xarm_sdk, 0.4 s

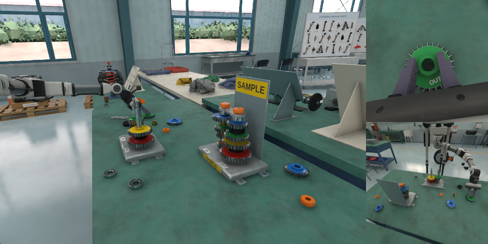R 905 255 34, 69 -18 -70, -24 -97 2, 32. Base. Camera 382 -800 389, 56 75 -35, 79 -61 -3
arm.set_servo_cartesian([905.5, 254.8, 33.9, 178.7, -45.5, -13.1])
arm.set_gripper_position(245)
base.move(0.0, 0.0, 0.0)

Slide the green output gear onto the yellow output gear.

arm.set_servo_cartesian([882.0, 234.9, 106.3, 178.7, -45.4, -14.0])
arm.set_gripper_position(0)
base.move(0.0, -0.1, 0.0)
